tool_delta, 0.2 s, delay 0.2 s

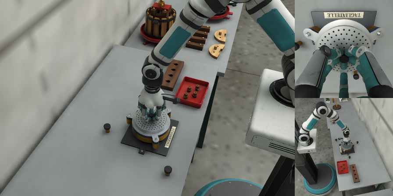R 30 902 834, 0 100 0, -96 0 -28, 15, tips 0 -15 145, 15 -5 145, 10 13 145, -9 13 146, -14 -4 145. Base. Camera 1010, 1 69 72, 100 -2 0

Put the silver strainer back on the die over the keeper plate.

R500500507500500500485t500521486i470508477m481476478r520475475l529511477
